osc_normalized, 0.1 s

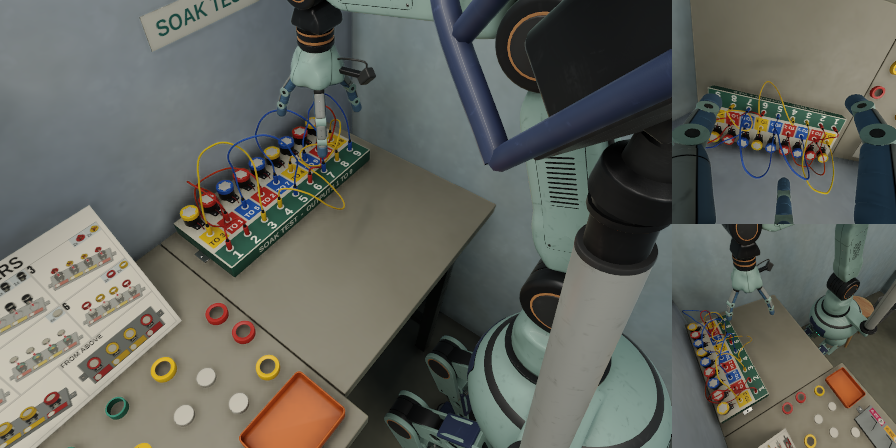R 459 -3 288, 1 0 -100, 28 96 0, 142, tips 0 -83 147, 71 41 147, -72 41 147. Base. Camera -3 489 781, 43 -49 -76, -77 -64 -3

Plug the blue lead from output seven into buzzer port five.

[-0.126, -0.001, -0.011, 0.000, 0.000, 0.000, -1.00, 0.000, 0.007, -0.001, 0.000, 0.000, 0.000, 0.000, 0.000, 0.000, 0.000, 0.000, 0.000]
